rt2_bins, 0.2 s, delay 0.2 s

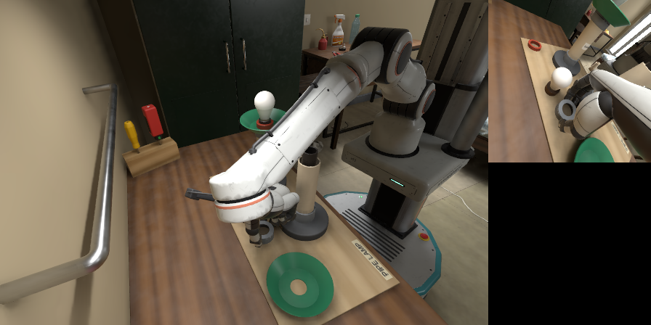R 649 16 38, -1 0 -100, -85 -52 0, 49, tips 22 31 176, 34 101 178, 9 100 177, -14 57 88, -30 56 79. Base. Camera 889 346 555, -42 -69 -59, -83 56 -6

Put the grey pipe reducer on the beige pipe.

0 134 136 162 128 128 149 194 128 128 128 128 128 128 128 129 128 127 128 126 128 128 127 128 128 128
